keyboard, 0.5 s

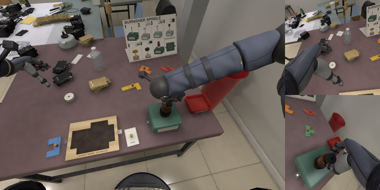R 121 514 349, 0 100 0, 71 0 70, 28, tips 15 24 124, 25 67 125, 5 67 124, -10 40 61, -21 40 55. L -407 404 407, 39 90 17, 41 0 -91, 96, tips 15 12 123, 21 -106 124, 4 -106 125, -13 -107 122, -28 -104 102. Base. Head 2 53. Camera 713, 0 80 60, 100 0 0

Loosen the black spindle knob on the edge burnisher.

R> f1 q59 x14 index 0 1 0 ring 0 1 -3 little 0 2 -3
